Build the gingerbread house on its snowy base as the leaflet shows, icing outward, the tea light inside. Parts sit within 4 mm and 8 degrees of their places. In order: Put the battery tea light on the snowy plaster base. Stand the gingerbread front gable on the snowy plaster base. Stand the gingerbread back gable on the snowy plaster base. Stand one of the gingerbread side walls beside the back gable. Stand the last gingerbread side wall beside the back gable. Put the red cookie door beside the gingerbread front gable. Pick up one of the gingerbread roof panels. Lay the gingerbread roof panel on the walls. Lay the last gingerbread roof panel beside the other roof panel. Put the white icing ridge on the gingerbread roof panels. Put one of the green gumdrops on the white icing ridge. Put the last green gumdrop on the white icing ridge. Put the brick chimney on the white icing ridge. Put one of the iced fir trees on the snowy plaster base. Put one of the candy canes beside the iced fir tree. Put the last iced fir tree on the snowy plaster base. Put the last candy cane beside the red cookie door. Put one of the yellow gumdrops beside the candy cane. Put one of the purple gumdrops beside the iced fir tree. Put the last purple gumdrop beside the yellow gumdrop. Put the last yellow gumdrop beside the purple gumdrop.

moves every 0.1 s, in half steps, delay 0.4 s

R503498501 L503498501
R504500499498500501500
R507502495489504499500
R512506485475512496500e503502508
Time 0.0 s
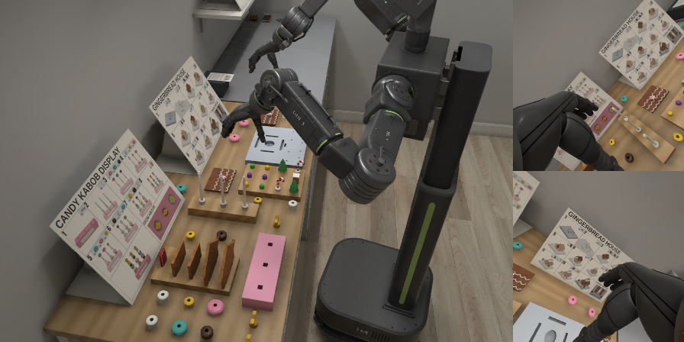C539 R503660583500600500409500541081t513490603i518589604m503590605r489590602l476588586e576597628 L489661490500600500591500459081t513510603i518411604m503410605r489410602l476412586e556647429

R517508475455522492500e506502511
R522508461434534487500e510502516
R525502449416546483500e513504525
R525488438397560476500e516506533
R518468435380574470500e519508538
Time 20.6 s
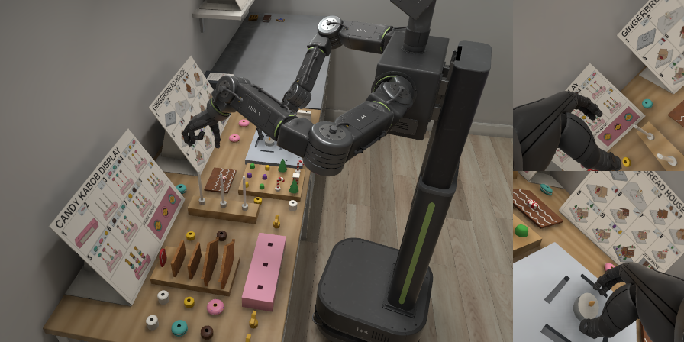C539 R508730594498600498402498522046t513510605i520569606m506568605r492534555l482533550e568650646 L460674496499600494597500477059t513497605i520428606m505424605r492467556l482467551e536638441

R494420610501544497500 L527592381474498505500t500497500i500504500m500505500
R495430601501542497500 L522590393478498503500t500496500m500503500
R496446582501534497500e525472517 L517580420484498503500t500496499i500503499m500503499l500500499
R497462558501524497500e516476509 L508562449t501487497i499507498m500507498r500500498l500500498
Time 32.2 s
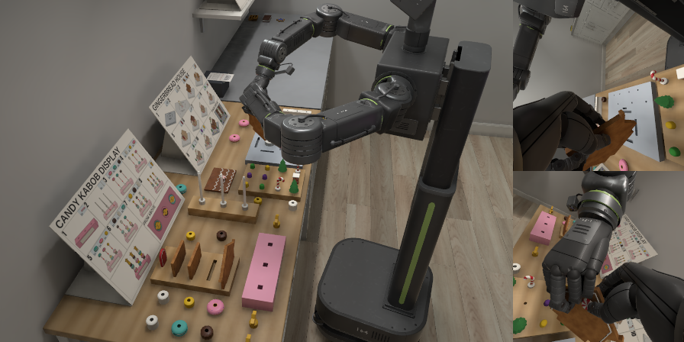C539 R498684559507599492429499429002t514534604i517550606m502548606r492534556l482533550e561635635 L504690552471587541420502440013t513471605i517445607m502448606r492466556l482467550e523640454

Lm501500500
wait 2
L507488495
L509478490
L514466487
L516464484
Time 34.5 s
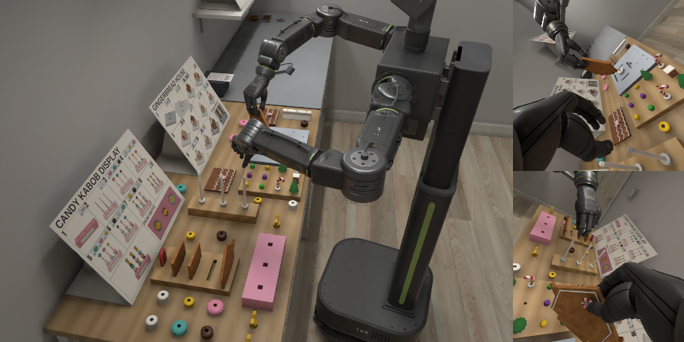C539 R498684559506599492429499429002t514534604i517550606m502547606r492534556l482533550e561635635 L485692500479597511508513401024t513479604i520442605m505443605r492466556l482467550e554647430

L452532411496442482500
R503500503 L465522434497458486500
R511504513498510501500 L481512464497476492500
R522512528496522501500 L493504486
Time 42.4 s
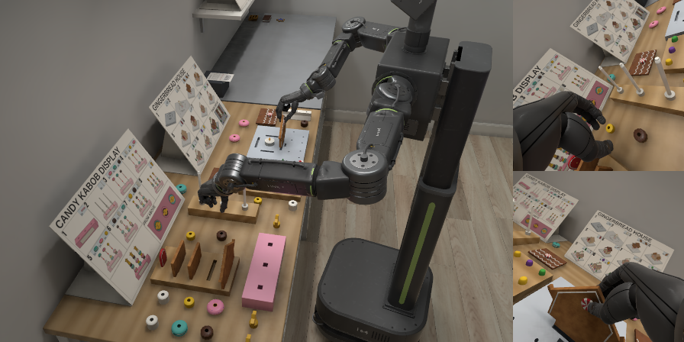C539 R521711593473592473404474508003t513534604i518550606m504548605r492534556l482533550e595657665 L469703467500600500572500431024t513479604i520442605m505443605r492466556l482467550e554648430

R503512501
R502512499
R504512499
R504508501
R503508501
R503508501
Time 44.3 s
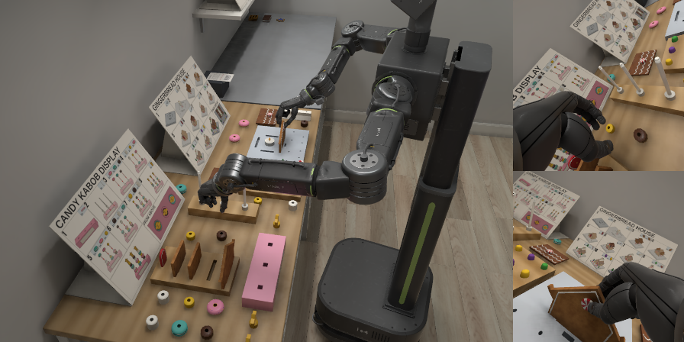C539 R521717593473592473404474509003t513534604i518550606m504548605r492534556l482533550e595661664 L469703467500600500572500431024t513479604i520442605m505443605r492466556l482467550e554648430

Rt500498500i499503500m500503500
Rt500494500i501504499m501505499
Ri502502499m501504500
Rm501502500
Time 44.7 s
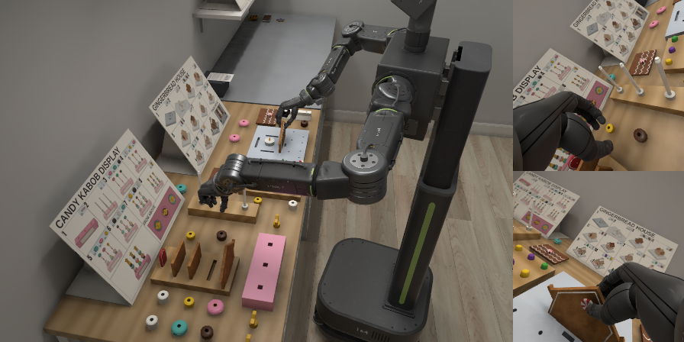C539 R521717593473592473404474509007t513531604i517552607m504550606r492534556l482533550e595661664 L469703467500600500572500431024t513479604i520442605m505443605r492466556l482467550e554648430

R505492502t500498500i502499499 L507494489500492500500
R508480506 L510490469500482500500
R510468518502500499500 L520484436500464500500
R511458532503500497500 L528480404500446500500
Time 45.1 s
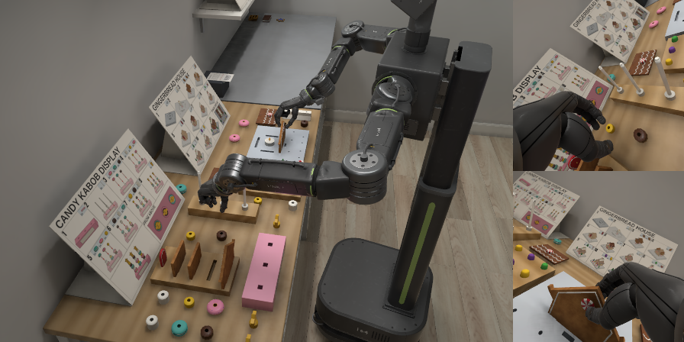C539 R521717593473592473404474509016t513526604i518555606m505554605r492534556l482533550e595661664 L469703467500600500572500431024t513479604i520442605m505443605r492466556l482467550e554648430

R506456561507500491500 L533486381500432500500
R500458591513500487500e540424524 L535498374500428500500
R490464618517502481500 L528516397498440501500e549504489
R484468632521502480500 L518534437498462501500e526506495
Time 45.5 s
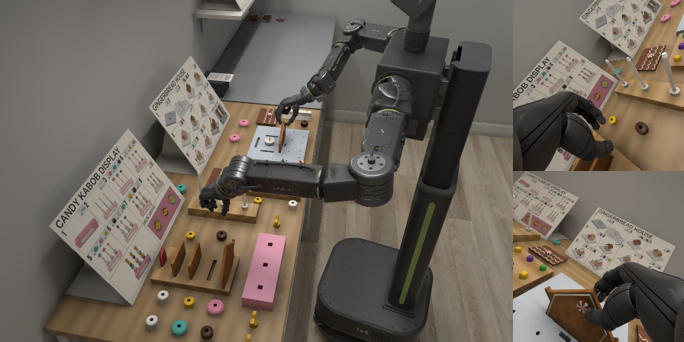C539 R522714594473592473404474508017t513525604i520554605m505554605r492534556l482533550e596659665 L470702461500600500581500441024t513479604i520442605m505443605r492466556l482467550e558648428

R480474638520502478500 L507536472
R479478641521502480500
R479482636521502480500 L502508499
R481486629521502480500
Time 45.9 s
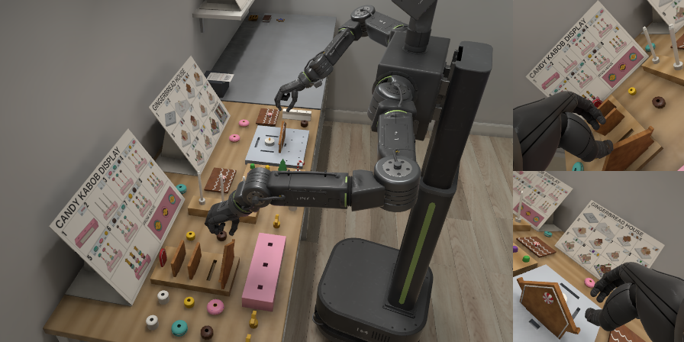C539 R522707610480596480402481507017t513525604i520554605m505554605r492534556l482533550e602648669 L475702441500600501597500476024t513479604i520442605m505443605r492466556l482467550e570649425

R485488609518502483500e497482497
R488492582514502487500e495492498
R493496553
R498498526505500496500
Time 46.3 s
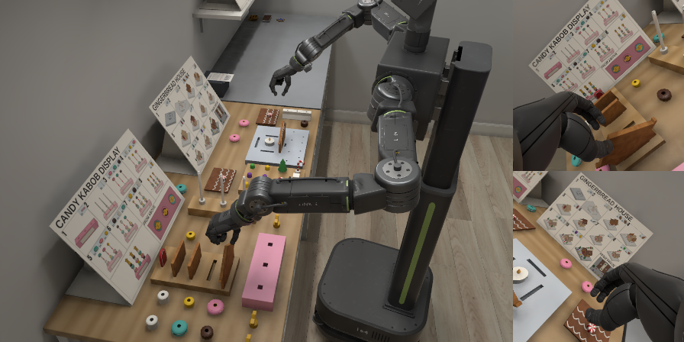C539 R519704634492599492400493506017t513525604i520554605m505554605r492534556l482533550e608637671 L476706439500600500598500480024t513479604i520442605m505443605r492466556l482467550e571650425

L503498501
R503498501
hold
hold
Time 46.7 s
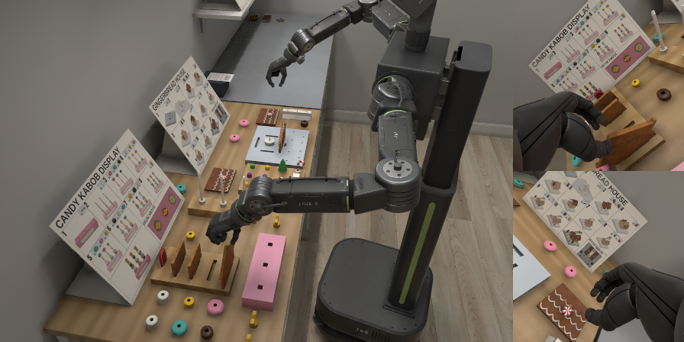C539 R517703648500600499400500507017t513525604i520554605m505554605r492534556l482533550e608634670 L476706439500600500598500480024t513479604i520442605m505443605r492466556l482467550e571650425

hold
L503510501
L502522499t500494499i500502500m500503499r500500499l500500499
L502532499t500498500i500501500m500501500r500500499
L504536499t500494499i500502500m500503499
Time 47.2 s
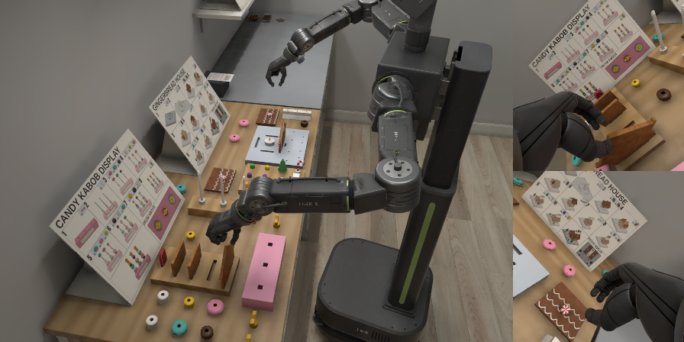C539 R517703649500600500400500507017t513525604i520554605m505554605r492534556l482533550e607634670 L476706439500600500598500480024t513479604i520442605m505443605r492466556l482467550e571650425

L504534501t501488497i499506499m500506498r500500498l501500498
L504530501t500502500i500501500m500499500r500500501l501500501
L503518501
Li501497501l500500501
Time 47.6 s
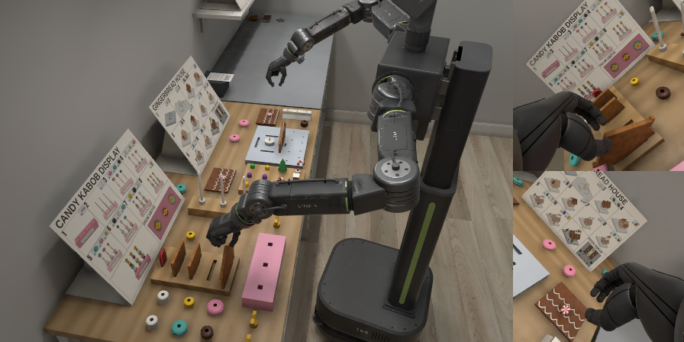C539 R517703649500600500400500507017t513525604i520554605m505554605r492534556l482533550e607634670 L476710439500600500598500480020t513476604i520444605m505444605r492466555l482467550e570650425

Lt500503501m500499501
hold
hold
hold
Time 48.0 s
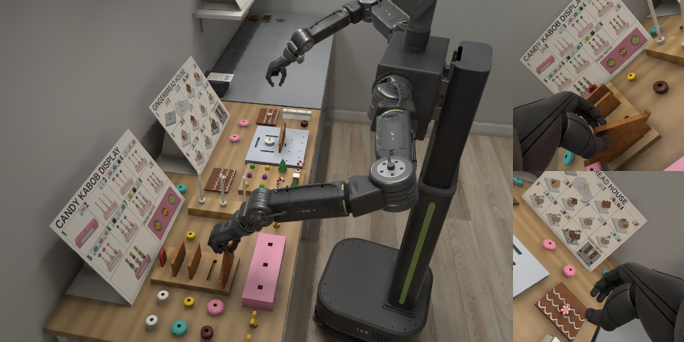C539 R517703649500600500400500507017t513525604i520554605m505554605r492534556l482533550e607634670 L476715439500600500598500480016t513474603i519446605m505445604r492466555l482467550e569650425

Lt501488500i498507500m498509500
hold
Li498508499
Lt500495499m500504499
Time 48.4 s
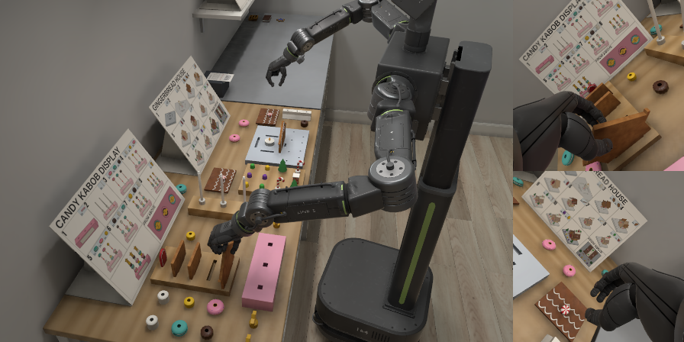C539 R517703649500600500400500507017t513525604i520554605m505554605r492534556l482533550e607634670 L476715439500600500598500480021t513477604i520444606m505444605r492466556l482467550e569650425

Lt500493497i499505499m500505498
Lt500490496i499507499m500507497
Lt500488495i499508499m501508497
Lt501485494i499510497m501509496
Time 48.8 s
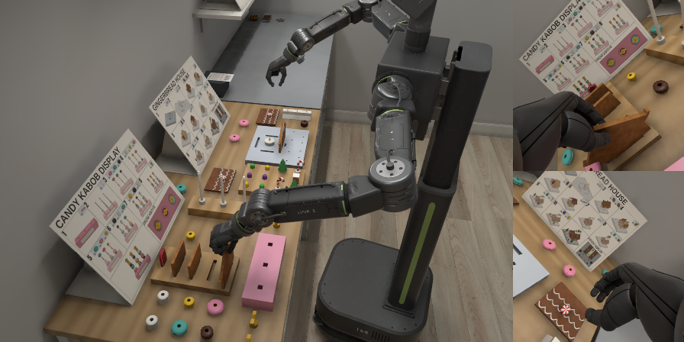C539 R517703649500600500400500507017t513525604i520554605m505554605r492534556l482533550e607634670 L476715439500600500598500480006t513469605i518450606m503451606r492466556l482467550e569650425

Lt501483493i500510496m501509496
Lt501480492i501507497
hold
hold
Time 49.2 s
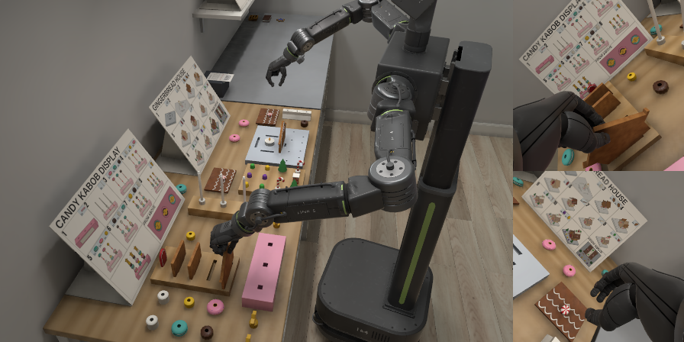C539 R517703649500600500400500507017t513525604i520554605m505554605r492534556l482533550e607634670 L476715439500600500598500480004t513469605i517452606m503453606r492466556l482467550e569650425

L503484501
L503470501
L503456501
L503444503
L504426505e512502498
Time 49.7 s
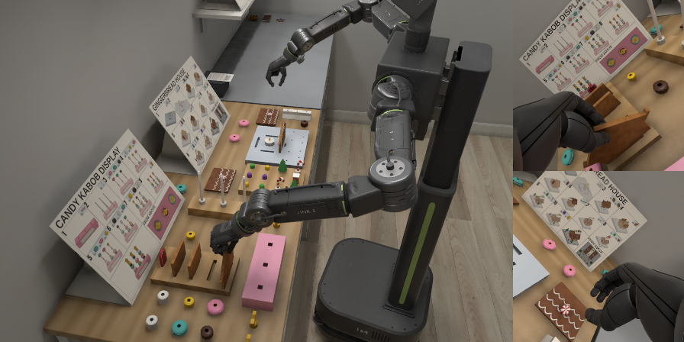C539 R517703649500600500400500507017t513525604i520554605m505554605r492534556l482533550e607634670 L476715439500600500598500480003t513468604i519452606m504453606r492466556l482467550e569650425

L504406511e512502498
L505384526e510502499
L507368544
L512366572
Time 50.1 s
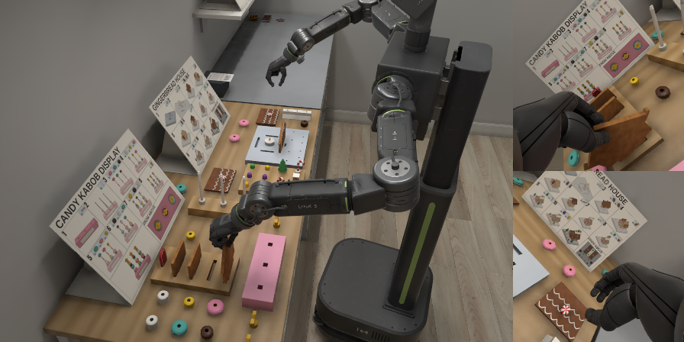C539 R517703649500600500400500507017t513525604i520554605m505554605r492534556l482533550e607634670 L476708439500600500598500480003t513468604i519452606m504453606r492466556l482467550e570649425

L516378596
L518400621501502502500
L519422635
L519446648
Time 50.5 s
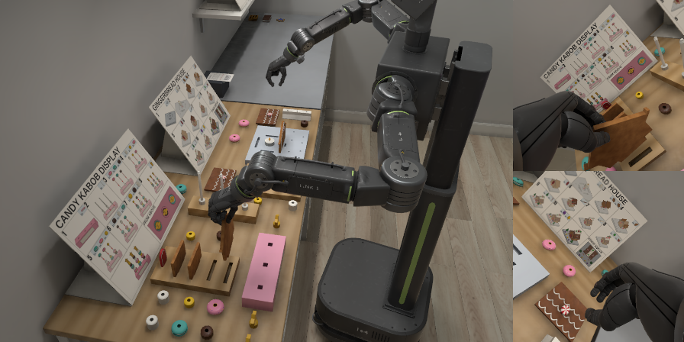C539 R517703648500600500400500507017t513525604i520554605m505554605r492534556l482533550e607634670 L476688444500600500598500480003t513467604i519452606m504453606r492466556l482467550e572649425

L522466655500502500500
L523482659
L523494659503504501500
L523506657
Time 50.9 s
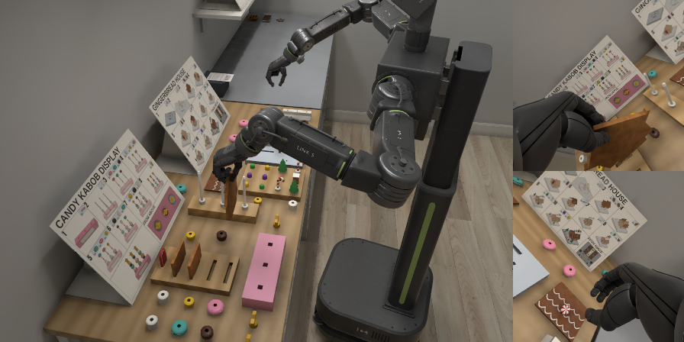C539 R517703649500600500400500507017t513525604i520554605m505554605r492534556l482533550e607634670 L479672464499600500598501479003t513467604i519452606m504453606r492466556l482467550e568647425

L523514657
L523522657
L522526655501502502500e388484579
L522532655e390474591
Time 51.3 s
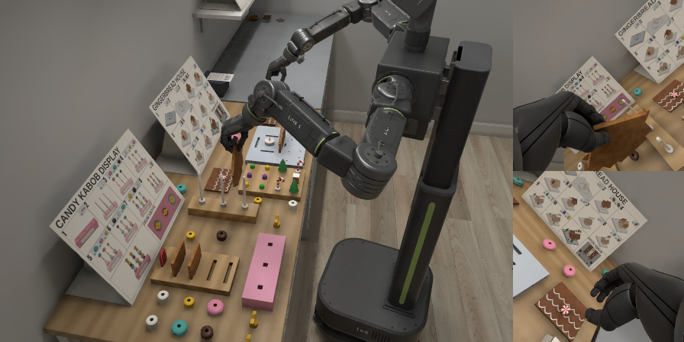C539 R517703649500600500400500507017t513525604i520554605m505554605r492534556l482533550e607634670 L482669491498600500598502478003t513467604i519452606m504453606r492466556l482467550e556644429

L523536653501504502500e395466602
L522542651e403454616
L522544651503502501500e412442632
L522548649503502501500e425430644
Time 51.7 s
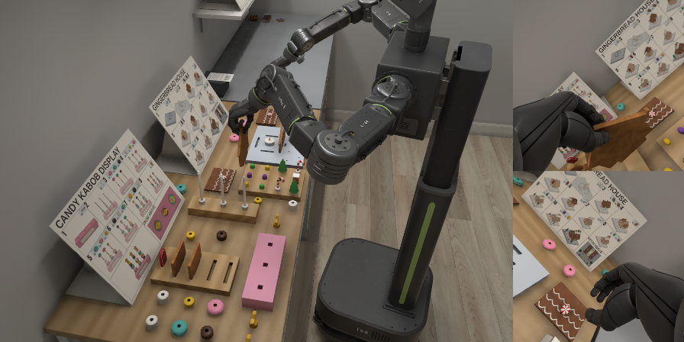C539 R517703649500600500400500507017t513525604i520554605m505554605r492534556l482533550e607634670 L486673518498600500597502477003t513467604i519452606m504453606r492466556l482467550e538642439

L521552647e440422658
L521556645e457422669
L520558643501502502500e470450676
L519560641e478490668
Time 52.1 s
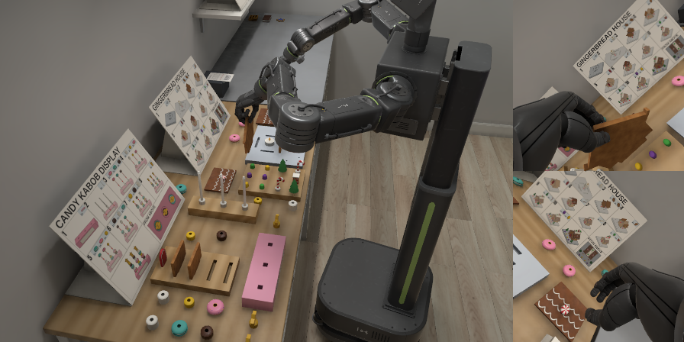C539 R517703649500600500400500507017t513525604i520554605m505554605r492534556l482533550e608634670 L490680544497600501597503476003t513467604i519452606m504453606r492466556l482467550e520635459

L519564640503502501500e485526658
L518568633503502501500e493544644
L516570621e500556629
L513566587503502501500e504556596
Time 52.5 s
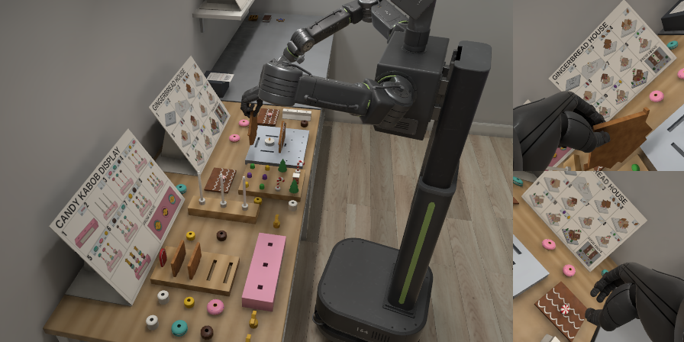C539 R517703649500600500400500507017t513525604i520554605m505554605r492534556l482533550e608634670 L493690569497600500597503475003t513467604i519452606m504453606r492466556l482467550e512622487

L508558548e502548556
L503538516e500532525
L501518502e500514506
hold
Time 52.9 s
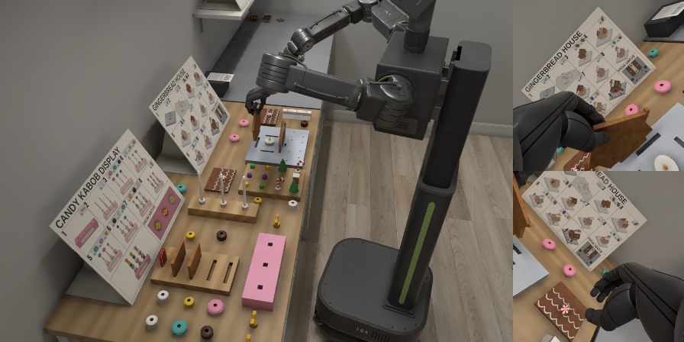C539 R517703649500600500400500507017t513525604i520554605m505554605r492534556l482533550e608634670 L496702592496600500596504474003t513467604i519452606m504453606r492466556l482467550e510628514

L501500497
hold
hold
hold
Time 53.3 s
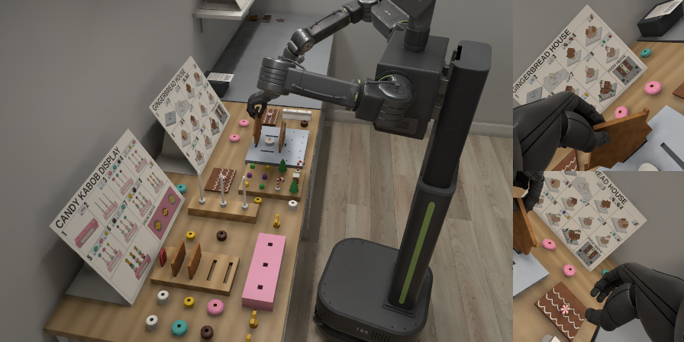C539 R517703649500600500400500507017t513525604i520554605m505554605r492534556l482533550e608634670 L497709596496600501596504474003t513467604i519452606m504453606r492466556l482467550e511633521

L498498494
L497500492
hold
hold
hold
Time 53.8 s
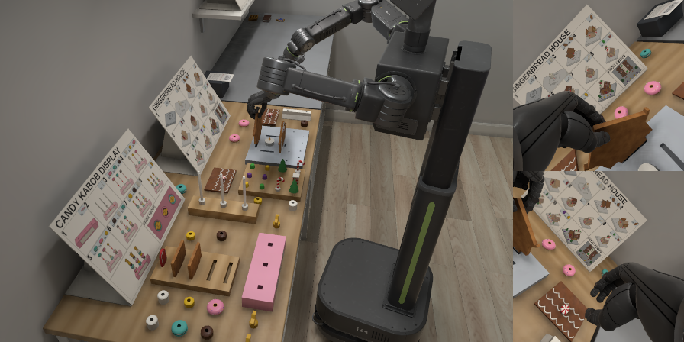C539 R517703649500600500400500507017t513525604i520554605m505554605r492534556l482533550e608634670 L497709596496600501596504474003t513467604i519452606m504453606r492466556l482467550e511634521

hold
L503500497501500504500
L505506496500500506500
L505510496501500508500
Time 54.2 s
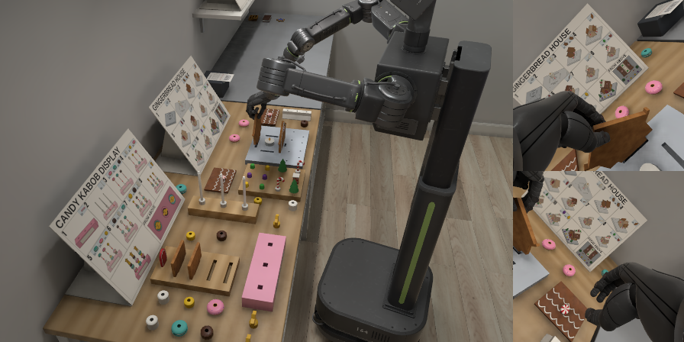C539 R517703649500600500400500507017t513525604i520554605m505554605r492534556l482533550e608634670 L496709596496600501596504474003t513467604i519452606m504453606r492466556l482467550e511634520

L503512497
L503512497
L501510497
L501508497
L501508497
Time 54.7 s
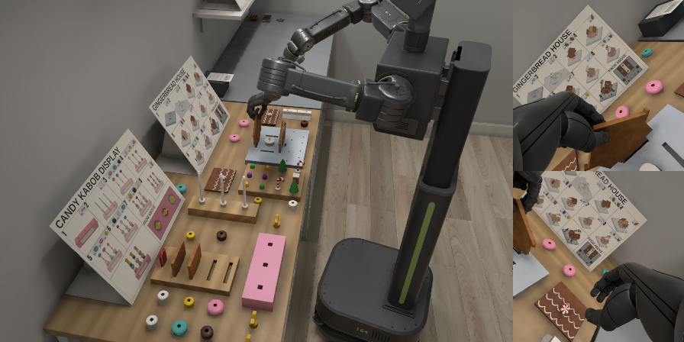C539 R517703649500600500400500507017t513525604i520554605m505554605r492534556l482533550e608634670 L496710596493600502596507474003t513467604i519452606m504453606r492466556l482467550e511634521

L501508497
L501508497
L501510497
L501510497
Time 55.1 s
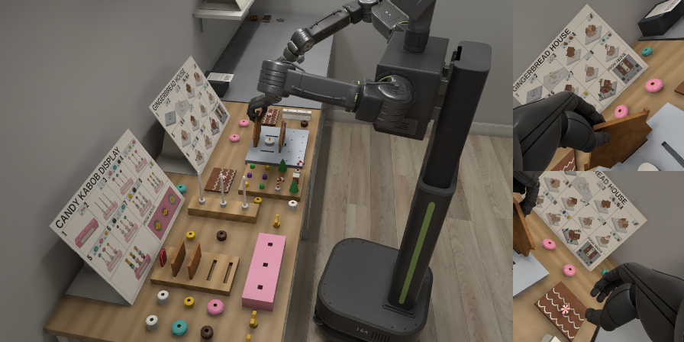C539 R517703649500600500400500507017t513525604i520554605m505554605r492534556l482533550e608634670 L496712596492600502596508474003t513467604i519452606m504453606r492466556l482467550e511636521

L501508497
hold
hold
hold
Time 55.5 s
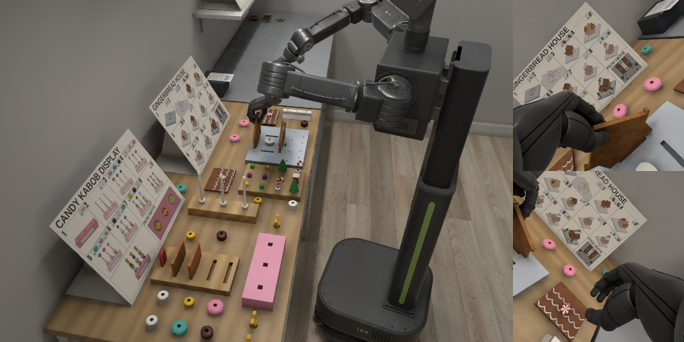C539 R517703649500600500400500507017t513525604i520554605m505554605r492534556l482533550e608634670 L496714596492600502596508474003t513467604i519452606m504453606r492466556l482467550e511637522

L503500497t498498499i499501499m500501499
Lt499499500i500501500m500501500
L501500497t500501500i501500500m500501500
L501500497i500499500m500499500
Lt500501500i500498500
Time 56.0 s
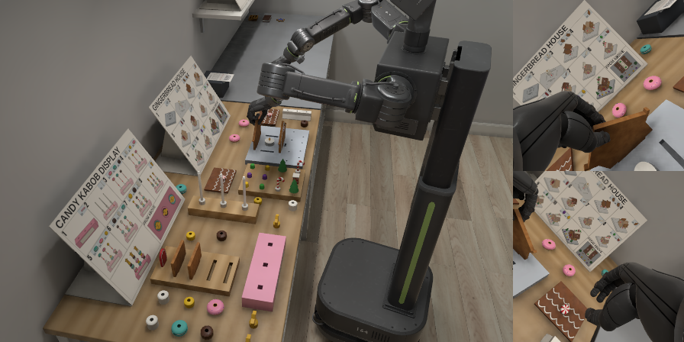C539 R517703649500600500400500507017t513525604i520554605m505554605r492534556l482533550e608634670 L496715596492600502596508474003t513467604i519452606m504453606r492466556l482467550e511638522

Lt500501500i499497500m500497500
Lt500505500i500495500m500495500
Lt500506499i500496499m501495499
Lt500504500i501498499
Lm501499499
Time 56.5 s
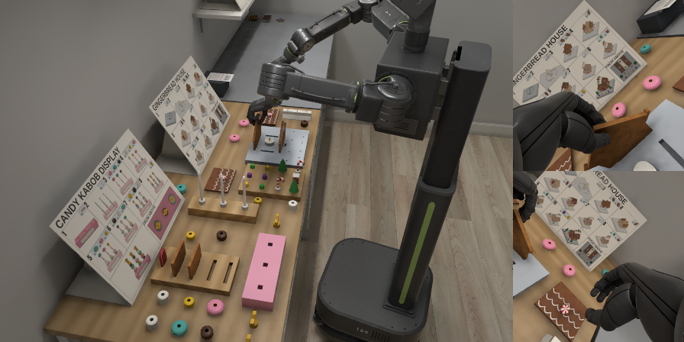C539 R517703649500600500400500507017t513525604i520554605m505554605r492534556l482533550e608634670 L497715596492600502596508474007t513470605i519450606m504451606r492466556l482467550e511638522

L501498497
L501488497
L502472495
L498456482t499500500e499466479
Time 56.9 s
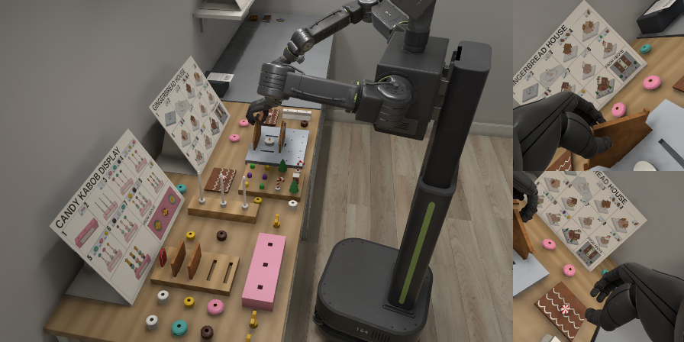C539 R517703649500600500400500507017t513525604i520554605m505554605r492534556l482533550e608634670 L497715596492600502596508474017t513475604i519446605m504446606r492466556l482467550e511638522

L491444461
L476442426499498498500
L465444392e492458391
L456452367e497460363
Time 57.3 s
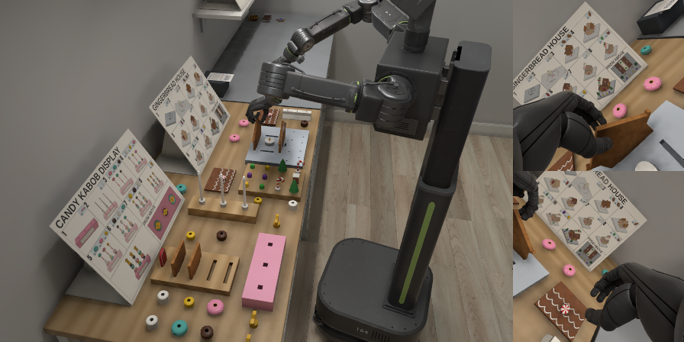C539 R517703649500600500400500507017t513525604i520554605m505554605r492534556l482533550e608634670 L497713595492600502596508474018t513475605i520446605m505446605r492466556l482467550e511637522

L452458354499498498500e507470356
L450466350e518482350
L448472351499498496500e530494348
L448478351499498496500e539520345
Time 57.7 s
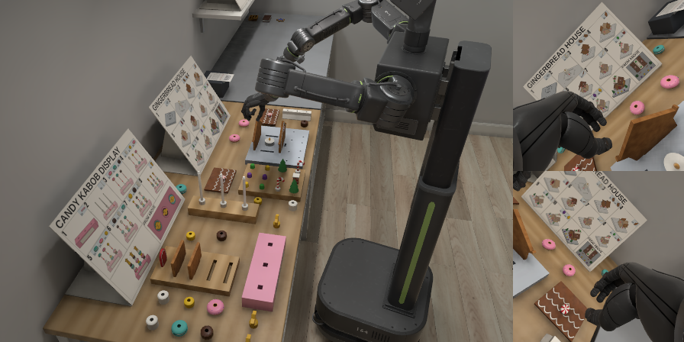C539 R517703649500600500400500507017t513525604i520554605m505554605r492534556l482533550e608634670 L492703583492600502596508474018t512475605i520445605m505446605r492466556l482467550e509630510

L448482351e550532350
L448484351499498498500e559548357
L450486348499498498500e568544373
L450490348497496499500
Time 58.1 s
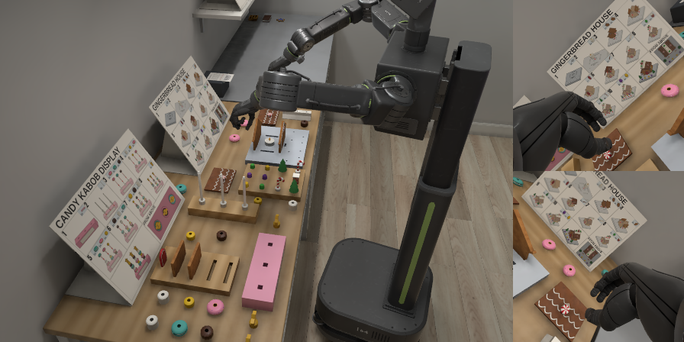C539 R517703649500600500400500507017t513525604i520554605m505554605r492534556l482533550e608634670 L483698558494600502597507475018t512475605i520445605m505446605r492466556l482467550e512625484

L448490351497496499500
L448494351
L448498351499498498500
L448502351499498498500
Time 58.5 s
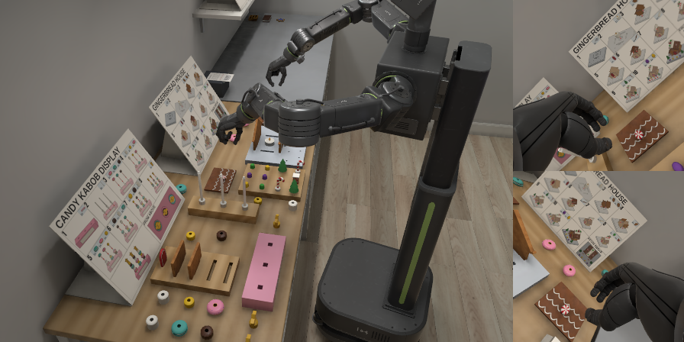C539 R517703649500600500400500507017t513525604i520554605m505554605r492534556l482533550e608634670 L474695532495600502597505476018t512475605i520445605m505446605r492466556l482467550e521632458

L448506351499498498500
L449510353497498499500
L449514353497498499500
L449518353497498499500
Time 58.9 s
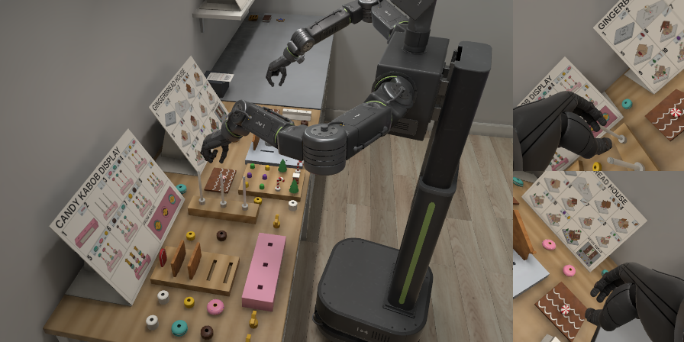C539 R517703649500600500400500507017t513525604i520554605m505554605r492534556l482533550e608634670 L465694506497600501597503477018t512475605i520445605m505446605r492466556l482467550e534639442

L450526354499498498500
L450538356
L452548362497498499500
L456566380
